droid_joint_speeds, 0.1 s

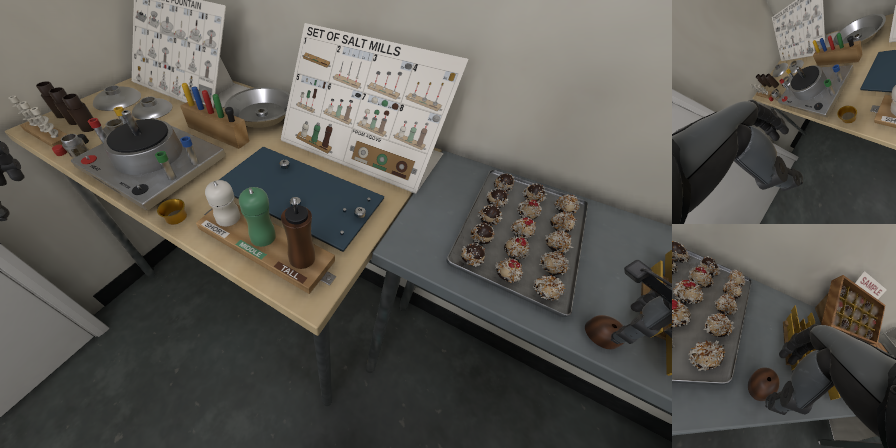R joints 79 138 -105 136 -128 52 -88, 338 -465 920, 9 5 -99, 54 -84 0, 60, tips 17 9 124, 27 85 125, 6 85 125, -13 40 67. L joints 86 130 -80 119 -92 63 -140, 439 444 1107, 0 1 -100, -88 -47 -1, 60, tips 16 -8 124, 27 -85 125, 6 -85 125, -13 -40 66. Torso joints 640. Base. Head 0 49. Camera 128 0 1392, 66 0 -75, 0 -100 0

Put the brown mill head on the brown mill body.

[-0.05, -0.30, -0.13, -0.04, -0.30, 0.01, 0.40, 0.37, 0.000, 0.000, 0.000, 0.000, 0.000, 0.000, 0.000, 0.000, 0.000, 0.000, 0.000, 0.000, 0.00, 0.03, 0.00, 0.01, 0.01, -0.01, -0.01, 0.37, 0.000, 0.000, 0.000, 0.000, 0.000, 0.000, 0.000, 0.000, 0.000, 0.000, 0.000, 0.000, 0.000, 0.000, 0.000, 0.00, 0.00, 0.00]
